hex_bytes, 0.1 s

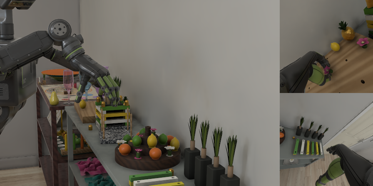R -124 261 1206, 0 100 0, 97 0 -24, 96, tips 15 -12 123, 21 106 124, 4 106 125, -13 107 122, -28 104 102. L -180 513 2325, 4 99 14, -96 8 -25, 19, tips 15 -27 124, 24 -61 125, 6 -62 125, -10 -40 66, -21 -39 59. Base. Camera 580, 0 19 98, 100 -1 0

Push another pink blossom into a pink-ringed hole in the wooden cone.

800800800800800800000800800800800800800800800800800800800800800800800800800800800800C79800800800800810800800800800800800800800800800800800800
